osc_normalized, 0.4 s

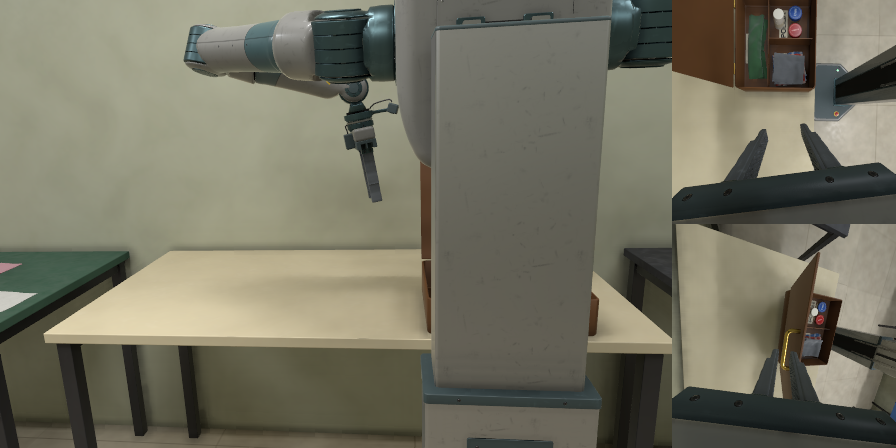R 725 -97 403, -35 1 -94, -94 0 35, 20. L 410 215 316, 0 -17 -98, -99 -16 3, 61. Base. Camera -833 147 535, 97 13 -23, 12 -99 -4

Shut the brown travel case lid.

[-0.047, -0.005, -0.124, 0.002, 0.005, -0.005, 0.68, -0.002, -0.002, 0.001, 0.000, 0.000, 0.000, -0.10, 0.000, 0.000, 0.000]
